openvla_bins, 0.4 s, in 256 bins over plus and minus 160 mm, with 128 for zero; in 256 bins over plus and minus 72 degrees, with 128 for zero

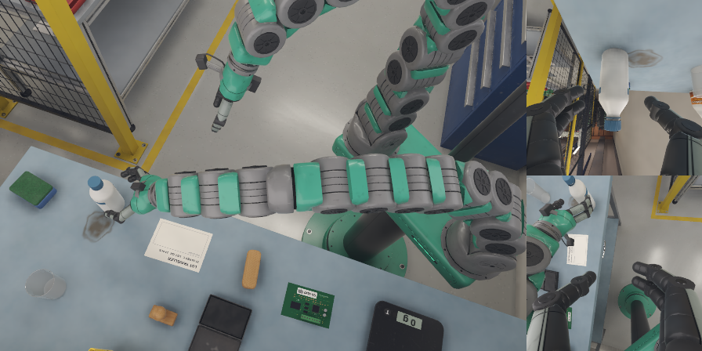R -96 -133 798, -38 50 78, 13 -81 58, 50, tips 0 -34 145, 12 33 146, -12 33 147. L -347 47 883, -80 4 59, -29 85 -44, 85, tips 0 52 145, 12 -50 146, -12 -50 146. Camera 943, 6 -44 -90

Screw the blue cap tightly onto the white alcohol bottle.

128 128 128 128 128 128 102 128 128 128 128 128 128 128 128 128 157 127 107 128 128 128 173 128 128 128 128 128 128 128 128 128
